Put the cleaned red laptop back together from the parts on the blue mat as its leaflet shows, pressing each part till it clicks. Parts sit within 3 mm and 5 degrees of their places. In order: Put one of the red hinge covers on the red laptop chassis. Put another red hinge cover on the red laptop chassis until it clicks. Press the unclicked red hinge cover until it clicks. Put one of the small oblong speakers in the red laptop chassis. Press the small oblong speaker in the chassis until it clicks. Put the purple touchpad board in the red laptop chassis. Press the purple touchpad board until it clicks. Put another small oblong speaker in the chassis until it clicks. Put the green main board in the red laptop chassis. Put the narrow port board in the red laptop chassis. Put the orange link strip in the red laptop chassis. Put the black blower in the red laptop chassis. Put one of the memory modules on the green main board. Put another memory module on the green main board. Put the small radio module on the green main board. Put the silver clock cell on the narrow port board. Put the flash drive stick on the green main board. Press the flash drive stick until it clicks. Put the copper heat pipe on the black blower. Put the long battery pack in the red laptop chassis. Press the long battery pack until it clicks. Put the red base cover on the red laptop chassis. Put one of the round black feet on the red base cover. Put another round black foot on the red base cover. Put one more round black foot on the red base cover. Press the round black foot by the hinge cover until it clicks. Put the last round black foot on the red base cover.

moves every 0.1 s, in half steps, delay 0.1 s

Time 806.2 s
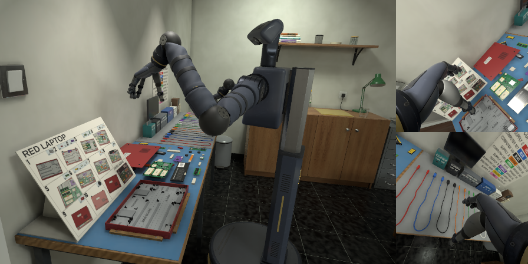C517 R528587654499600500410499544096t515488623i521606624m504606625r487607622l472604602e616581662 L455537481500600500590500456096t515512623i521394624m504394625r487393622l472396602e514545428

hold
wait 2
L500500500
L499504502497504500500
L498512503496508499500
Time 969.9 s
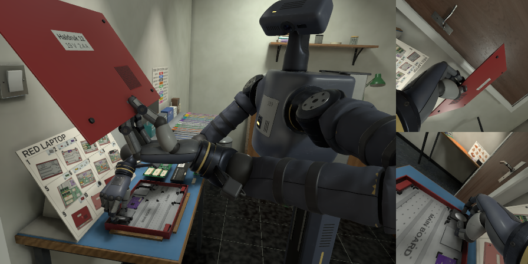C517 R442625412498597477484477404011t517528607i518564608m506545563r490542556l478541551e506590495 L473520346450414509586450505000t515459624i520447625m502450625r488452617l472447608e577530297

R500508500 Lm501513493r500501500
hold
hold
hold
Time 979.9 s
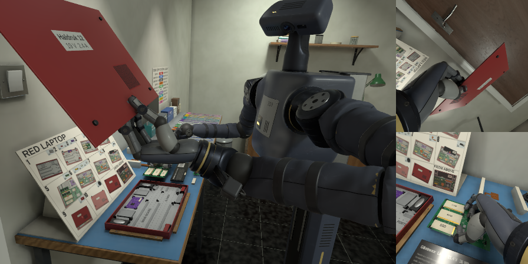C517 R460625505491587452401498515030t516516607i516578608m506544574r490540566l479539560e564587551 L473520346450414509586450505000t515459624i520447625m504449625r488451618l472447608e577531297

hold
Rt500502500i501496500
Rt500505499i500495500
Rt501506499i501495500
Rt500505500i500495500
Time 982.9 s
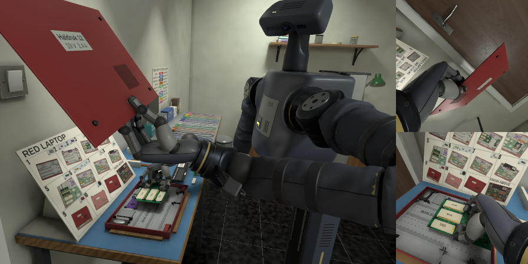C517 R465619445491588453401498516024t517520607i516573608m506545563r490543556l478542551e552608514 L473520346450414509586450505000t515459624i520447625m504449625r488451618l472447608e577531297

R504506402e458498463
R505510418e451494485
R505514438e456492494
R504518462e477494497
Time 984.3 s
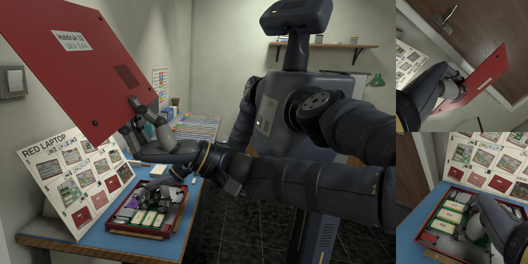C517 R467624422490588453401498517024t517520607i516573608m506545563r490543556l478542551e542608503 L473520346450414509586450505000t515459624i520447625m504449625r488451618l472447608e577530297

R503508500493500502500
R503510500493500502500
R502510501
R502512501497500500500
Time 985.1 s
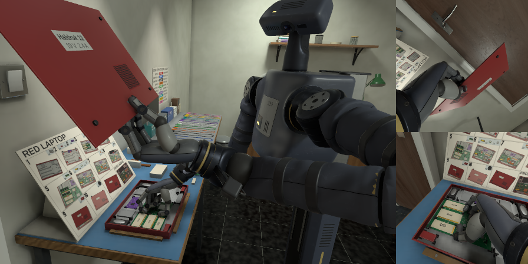C517 R467627422489585448401497517024t517520607i517573608m506545563r490543556l478542551e545609505 L473520346450414509586450505000t515459624i520447625m504449625r488451618l472447608e577530297

R502518501
R500518500501500498500
hold
hold
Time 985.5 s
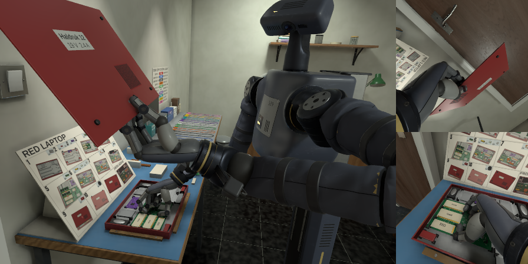C517 R467628422488585448401496517024t517520606i517573607m506545563r490543556l478542551e545609505 L473520346450414509586450505000t515459624i520447625m504449625r488451618l472447608e577530297

R500522500
R502524501 Lt501461477r501502499
R500524500
R500524500
hold
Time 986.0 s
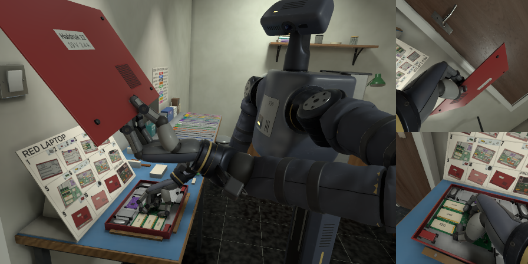C517 R467628422488585448401496516024t517520606i517573607m506545563r490543556l478542551e545609505 L473519346450414509587450505000t515459624i520447625m504449625r489451618l472447608e577530297

hold
R500508500t500504499i501496499
R500492500t499500500i500499500
R500480500t498498500i499501500e490498503
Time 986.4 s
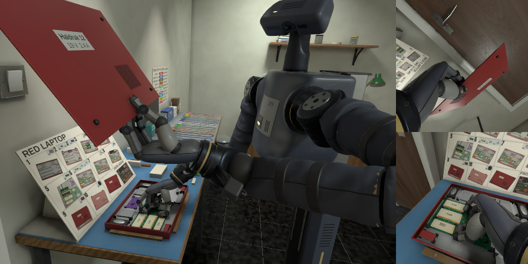C517 R467628422489585449401497517024t517520606i517573608m506545563r490543556l478542551e545609505 L473520346450414509586450505000t515459624i520447625m504449625r489451618l472447608e577531297

R500472500t500497500i500503500
R502482501t500497501i499506500m500499503r500499502l500500501
Rt500498501m500499507r500498504l501498505
R500500500m500498507r500499503l500499503
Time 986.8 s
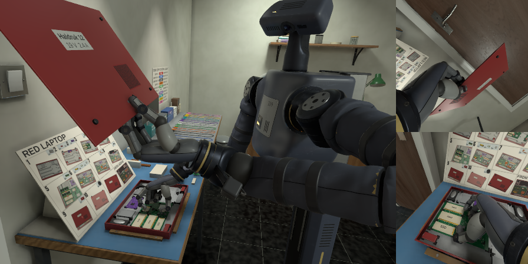C517 R467624422489585449401497517029t516517607i516578608m506544566r490542558l478541553e543609505 L473520346450414509586450505000t515459624i520447625m504449625r489451618l472447608e577531297

Rt500499500m500500506r500499506l501498505
R502498504t500502499m500500505r500499507l501499505
R505490516502500501500t500504499i500497500m500500503r500499505l501499504
R510484536503500500500t500501499m500500502
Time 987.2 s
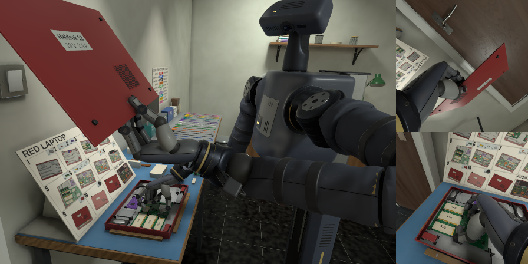C517 R468623423489585449401497517027t516518607i516578608m506543573r490540566l479539559e544609506 L473520346450414509586450505000t515459624i520447625m504449625r489451618l472447608e577531297

R515482562507500498500t500503499i500497499
R521484581507500498500t500499500i500499500
R524488594507500498500e522478583
R528490599510500497500
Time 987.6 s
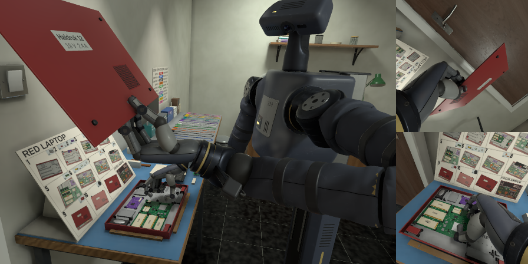C517 R471620437490587452401497517025t516519606i516575607m506543574r490540566l479539559e546607515 L473520346450414509586450505000t515459624i520447625m504449625r489451618l472447608e577531297

R528492602510500497500
R526494601510500497500
R526494601510498497500
R526496601510498497500e537434594
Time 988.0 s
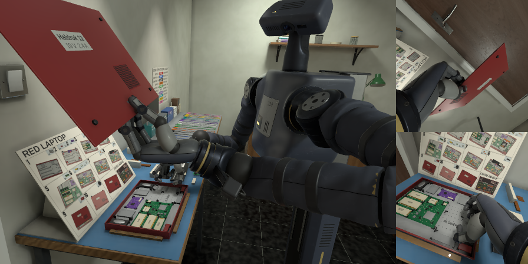C517 R476618463491591460401498516026t516518606i516575608m506543574r490540566l479539559e555596540 L473520346450414509586450505000t515459624i520447625m504449625r489451618l472447608e577531297

R528498602510500497500e539420590
R528498602510502497500
R526498601510500497500 Lt502461476i499521489
R526498601510500497500
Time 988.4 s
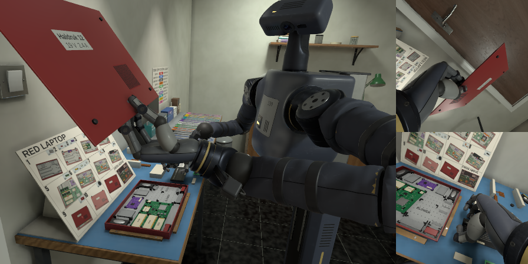C517 R481618484492594466401498517026t516518606i516575608m506543574r490540566l479539559e561582555 L473520346450414509586450505000t515459624i520447625m504449625r489451618l472447608e577530297

R526498598510500497500
R524498591510500497500e546412538
R522500593510500497500e571454509 Li498520490m501513493
R526502601510500497500e586476490
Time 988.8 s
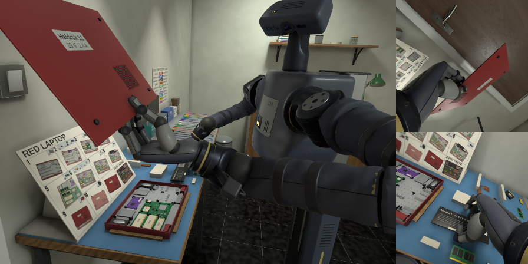C517 R486617508494596473401499516026t516518606i516575608m506543574r490540566l479539559e575558568 L473520346450414509586450505000t515459624i521447625m504449625r489451618l472447608e577531297

R528500605511500498500e590492478
R527500603511500498500e581506469
R527502603510502497500e570514465
R527504603511502496500e558520464
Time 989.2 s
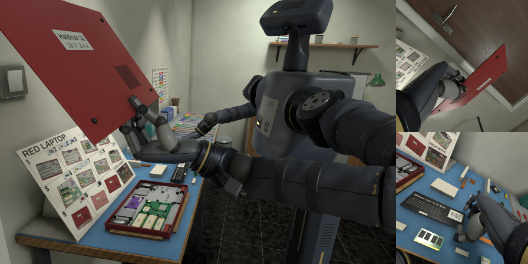C517 R491617531495598480401499516026t516518606i516575608m506543574r490540566l479539559e593558563 L473520346450414509586450505000t515459624i521447625m502450625r489452618l472447608e577530297

R527504603512500497500e548526464
R526504601511500498500e536534462
R526506601510500497500e526542462
R526506601510500497500e512546464
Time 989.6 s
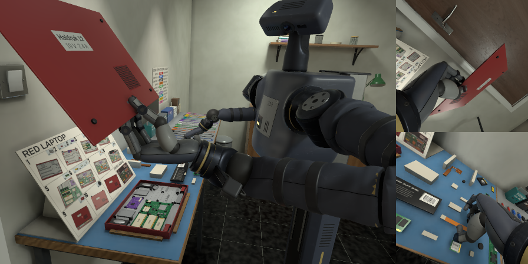C517 R497618554497599487401499516026t516518606i516575608m506543574r490540566l479539559e602565555 L473520346450414509586450505000t515459624i521447625m502450625r489452618l472447608e577530297

R526508601511500498500e501550466
R526510601512498497500e493542477
R528512599511498496500e489518494
R526512595510500497500e490496510
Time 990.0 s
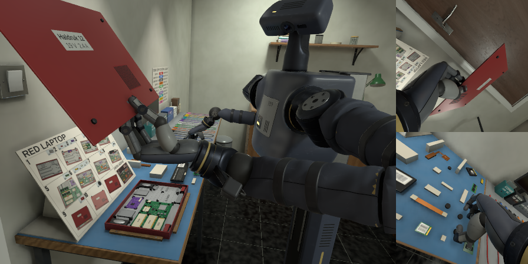C517 R502620577499600495401500516026t516518606i516575608m506543574r490540566l479539559e601573550 L473520346450414509586450505000t515459624i521447625m502450625r489452618l472447608e577530297

R521516581508500499500
R517520566507500498500 Li498521489r500501500
R511520541
R502520517503500500500
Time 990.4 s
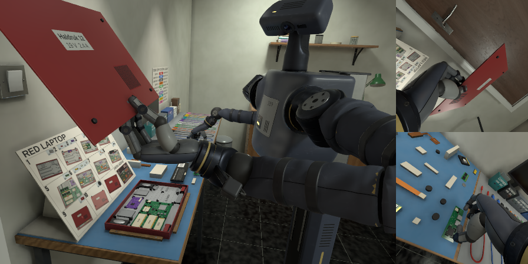C517 R505624591500600499401500515026t516518606i516575608m506543574r490540566l479539559e599572553 L473520346450414509586450505000t515459624i521447625m502450625r488451618l472447608e577530297

R500516503
hold
hold
hold
R502500501
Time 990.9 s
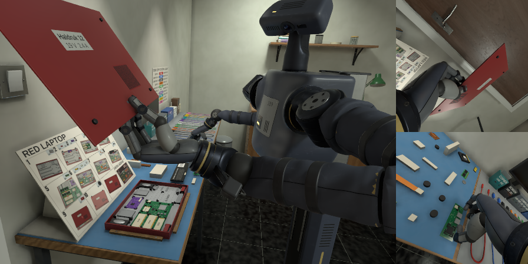C517 R505627592500600500401500515026t516518606i516575608m506543574r490540566l479539559e598572552 L473520346450414509586450505000t515459624i521447625m502450625r488451618l472447608e577530297

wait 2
R498510499
R498520499 Lm503513492
R498520499
R500516500
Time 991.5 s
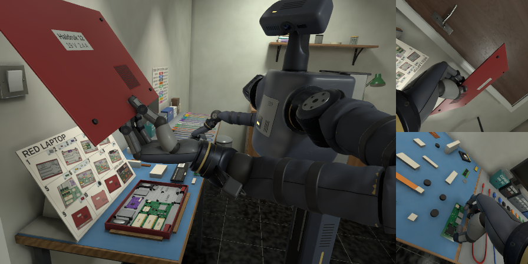C517 R505629592500600500401500515026t516518606i516575608m506543574r490540566l479539559e598573552 L473520346450414509586450505000t515459624i521447625m505449625r488451618l472447608e577530297

R500508500 Lm499512493
hold
hold
R500504500500502500500 Li498519490m497512494
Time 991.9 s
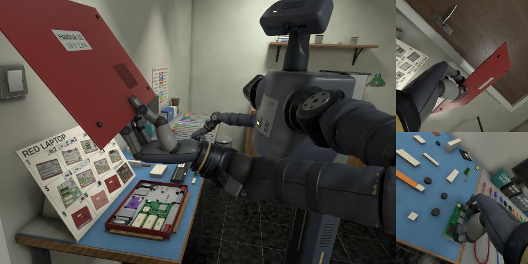C517 R505630592500600500401500515026t516518606i516575608m506543574r490540566l479539559e598574552 L473520346450414509586450505000t515459624i522447625m508449625r488451619l472447608e577530297

hold
hold
Rt501503500i501496500
Rt501504500i501495500
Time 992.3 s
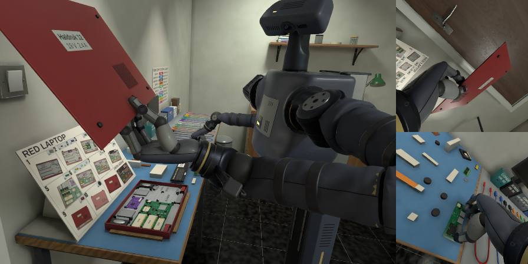C517 R505630592500600500401500516026t516518606i516575608m506543574r490540566l479539559e598574552 L473520346450414509586450505000t515459624i521447625m508449625r488451619l472447608e577530297

Rt501504500i501495500
Rt500504500i500495500 Lt502461476i498520490m497513493r500503498
Ri500495500
Ri500498500
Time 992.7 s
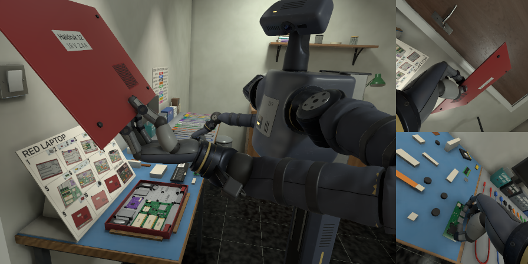C517 R505631592500600500401500516020t516521606i517570608m506543574r490540566l479539559e598574552 L473520346450414509586450505000t515459624i521447625m506449625r488451619l472447608e577530297

Rt500498500 Li497519490r500501500
Rt501500500i500497499m500500499r500500499l500500499
Rt500501500m500500497r500500497l500500497
Rt501503500i501496499 Li497517491
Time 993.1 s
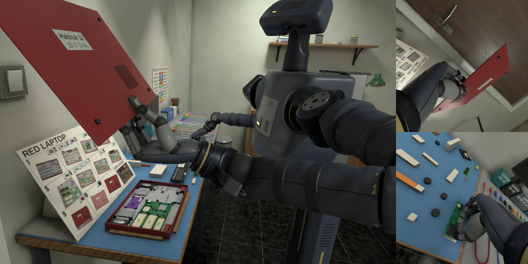C517 R505631592500600500401500516018t516522605i517568608m506543573r490540565l478539559e598574552 L473520346450414509586450505000t515459624i523447625m502449625r488451619l472447608e577530297

Ri501495499m500500497r500500497
Rt501503500m500500497r500501497l501501498 Li497520490m504513492r501502499
Rt500503499i501494498m500500497l501501498 Lt503462477i500525487
R500500500t500504499i501493498m500500497r500501497l501501498 Lt501462477r500500501
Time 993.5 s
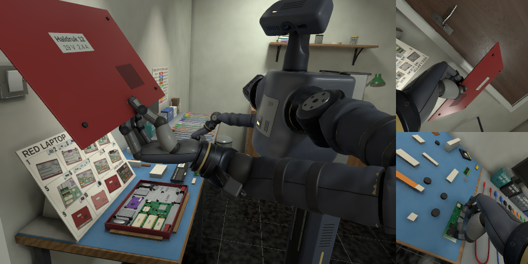C517 R505631592500600500401500516016t517524606i517568608m506544570r490540562l478539556e598574552 L473520346450414509586450505000t514458623i519445625m501450625r488452618l472447608e577530297

R500492500i501492497m500500497l500501498 Lt501461476i498522489
R498480496
R493468480t500504498m500500497r500501498l500501498 Lr501503499
R489464459
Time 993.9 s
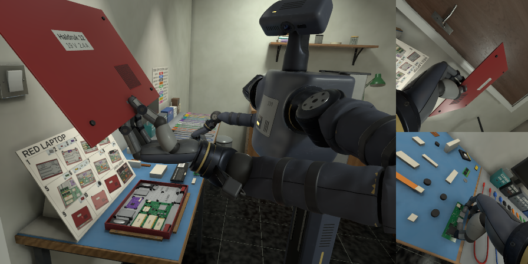C517 R505628591500600500401500516016t517524607i517567608m506544566r490541559l478541553e599573552 L473520346450414509586450505000t514459623i521446625m501450625r488451619l472447608e577530297

R483470434
R474476415m500501498r500501498l500500499
R470482404
R468486403
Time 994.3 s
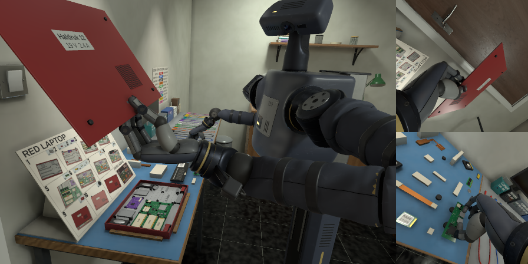C517 R501622578500600500401500516016t517524607i517567608m506544564r490542557l478542552e601573550 L473520346450414509586450505000t514459623i520446625m501450625r488452619l472447608e577530297

R470488401
R471490400
R470492401 Lt501462476i499523488r500503498
R470494401
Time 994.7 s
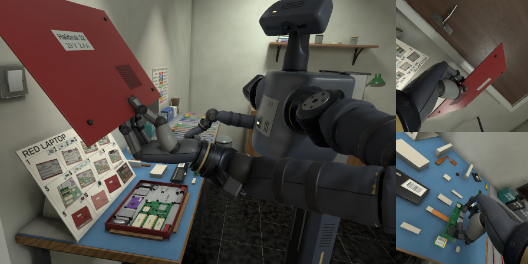C517 R495619553500600500401500517017t517524607i517567608m506545563r490543556l478541551e597579547 L473520346450414509586450505000t514459623i520446625m501450625r488452619l472447608e577530297

R470496401
R470496401
R470496401
R470498401
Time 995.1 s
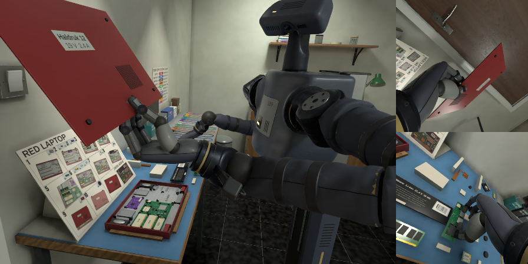C517 R489618531500600500401500517017t517524607i517567608m506545563r490543556l478541551e588587545 L473520346450414509586450505000t514459623i520446625m502450625r488452619l472447608e577530297

R471500400
R471500400
R470502401
R470502401
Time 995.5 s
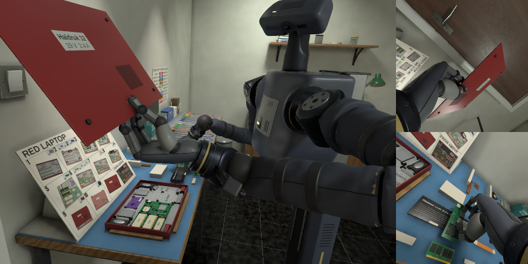C517 R483618508500600500401500517017t517524607i517567608m506545563r490543556l478541551e573598537 L473520346450414509586450505000t514459623i520446625m502450625r488452619l472447608e577530297

R470504401
R470506401
R471508403
R474510409
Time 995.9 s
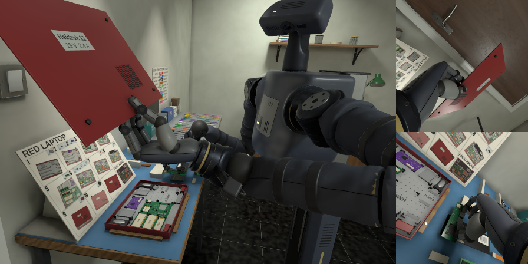C517 R477619486500600500401500517017t517524607i517567608m506545563r490543556l478541551e560606522 L473520346450414509586450505000t514459623i520446625m502450625r488452619l472447608e577530297

R477512425
R482514441
R490518467
R497520488
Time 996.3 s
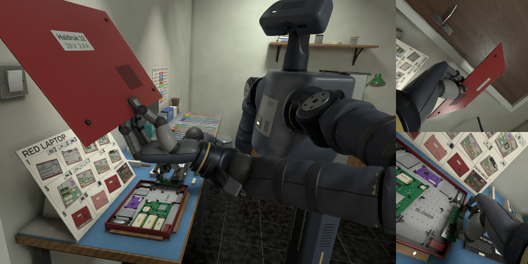C517 R473622471500600500401500517017t517524607i517567608m506545563r490543556l478541551e554609513 L473520346450414509586450505000t514459623i520446625m502450625r488452619l472447608e577530297

R501514496
R500504500
hold
hold
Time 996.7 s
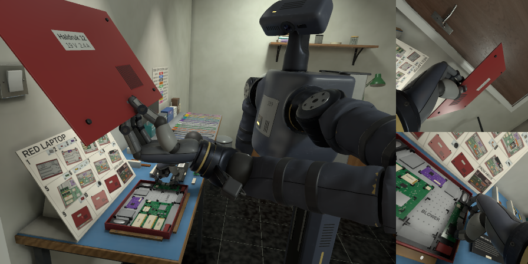C517 R472625470500600500401500516017t517524607i517567608m506545563r490543556l478541551e555609511 L473520346450414509586450505000t514459623i520446625m502450625r488452619l472447608e577530297

hold
R502500501497500500500 Lt500462477i499523488m504514492r501503498
R502502501494500501500t499505497
R502502501493500500500
R500502500493500500500 Li498522489m503513493
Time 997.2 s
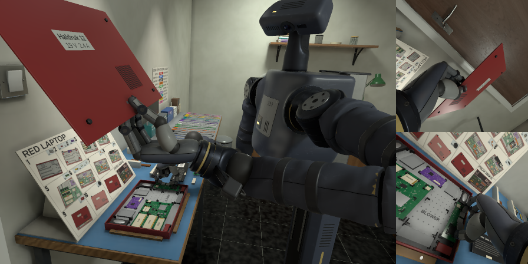C517 R473625470500600497401500516017t517524607i517567608m506545563r490543556l478541551e556609512 L473520346450414509586450505000t514459624i521446625m503450625r488452618l472447608e577530297

R499500502494500501500
R499502502493500500500
R502502501493500500500 Lm503514492
R502502501494500498500
